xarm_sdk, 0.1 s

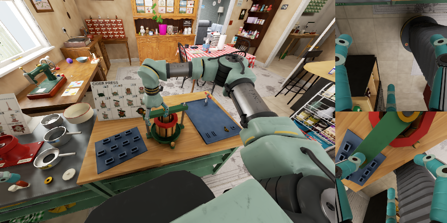R 506 -100 258, 1 0 -100, -96 -28 -1, 95, tips 0 -60 146, 47 27 147, -46 27 146. L 292 382 364, 0 0 -100, 36 -93 0, 142, tips 0 82 147, 71 -41 147, -71 -41 147. Base. Head -22 43. Camera 103 -8 673, 68 -28 -68, -37 -93 2
right.set_servo_cartesian([505.7, -99.9, 257.6, -179.4, -0.2, -73.6])
right.set_gripper_position(570)
right.move_thumb(0.0, -59.6, 146.3)
right.move_index(46.6, 27.2, 146.6)
right.move_middle(-46.1, 27.1, 146.3)
left.set_servo_cartesian([292.4, 382.4, 364.2, -179.8, 0.0, 20.8])
left.set_gripper_position(850)
left.move_thumb(0.0, 82.0, 146.6)
left.move_index(71.1, -41.0, 146.5)
left.move_middle(-71.1, -41.0, 146.5)
base.move(0.0, 0.0, 0.0)
head.move(-21.6, 43.2)

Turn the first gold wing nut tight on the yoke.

right.set_servo_cartesian([490.4, -80.4, 257.3, -179.8, 0.0, -73.0])
right.set_gripper_position(548)
right.move_thumb(0.0, -53.0, 146.8)
right.move_index(47.0, 27.2, 146.6)
right.move_middle(-45.6, 26.7, 146.5)
left.set_servo_cartesian([292.3, 382.8, 364.1, -179.8, 0.1, 20.8])
base.move(-0.1, 0.2, 0.0)
